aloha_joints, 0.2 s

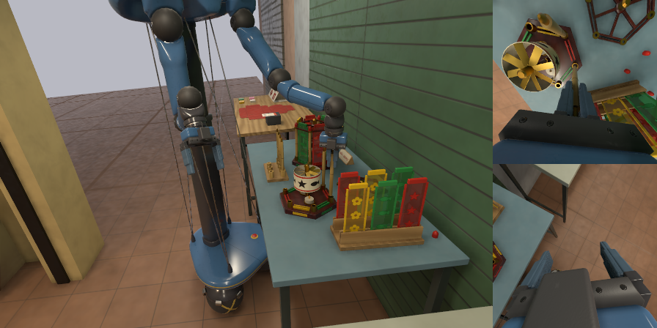R joints 31 -6 129 0 -92 -24, 424 -427 1097, 44 -27 -85, -18 -96 22, 94. L joints -19 41 43 0 -84 -58, 628 32 966, 0 0 -100, 97 23 0, 13. Torso joints 845. Base. Camera 1017 -905 1447, -60 68 -42, 77 63 -9
[-0.324, 0.720, 0.743, -0.002, -1.468, -1.016, 0.14, 0.549, -0.098, 2.250, -0.001, -1.603, -0.424, 1.00, 0.845, 0.000, 0.000, 0.000]

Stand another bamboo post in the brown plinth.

[-0.321, 0.716, 0.746, -0.002, -1.468, -1.018, 0.00, 0.549, -0.098, 2.251, -0.001, -1.603, -0.424, 1.00, 0.845, 0.000, 0.000, 0.000]
